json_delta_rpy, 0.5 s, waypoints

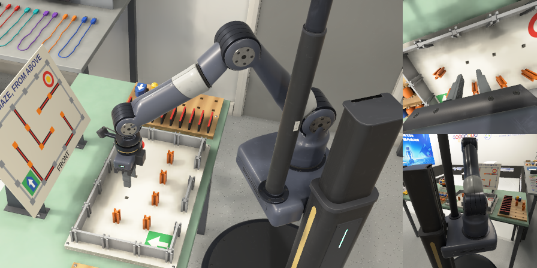R 101 537 87, -1 0 -100, 85 -53 -1, 31. Base. Camera -840 743 1168, 67 -30 -68, -35 -94 7

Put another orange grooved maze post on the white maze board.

{"arm": {"position": {"x": 152.3, "y": -119.9, "z": 0.6}, "rotation": {"roll": -0.2, "pitch": -0.1, "yaw": 0.0}}}
